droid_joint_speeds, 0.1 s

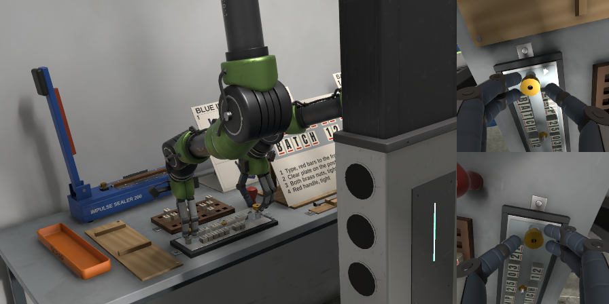R joints -32 -8 83 -18 -37 -153, 405 -41 51, 0 0 -100, -96 -27 0, 29, tips 0 -24 145, 12 22 147, -12 23 147. L joints -4 -15 88 15 -35 158, 407 180 50, 0 -1 -100, 96 -30 0, 29, tips 0 24 146, 12 -22 147, -12 -22 146. Torso joints 841. Base. Camera -720 778 605, 80 -53 -28, -57 -82 -9

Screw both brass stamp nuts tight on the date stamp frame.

[0.01, 0.02, -0.04, 0.00, 0.02, 0.00, 0.79, 0.000, 0.023, 0.002, 0.000, -0.024, 0.007, 0.000, -0.026, 0.007, 0.02, 0.00, 0.00, 0.02, 0.00, -0.03, 0.79, 0.000, -0.030, 0.000, 0.000, 0.030, 0.008, 0.000, 0.023, 0.001, 0.000, 0.000, 0.000, 0.00]
